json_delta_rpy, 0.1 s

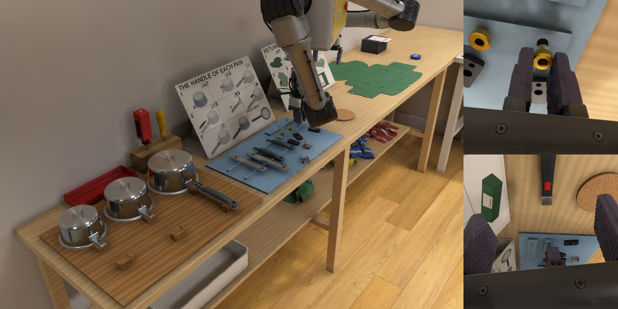R 29 -464 182, 1 14 -99, -100 6 0, 94. L 66 -142 36, 0 0 -100, -34 -94 0, 17. Base. Camera -321 1497 865, 34 -79 -51, -93 -37 -4

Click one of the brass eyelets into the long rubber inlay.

{"left": {"position": {"x": 0.4, "y": 9.7, "z": 11.3}, "grip": 0.00}}
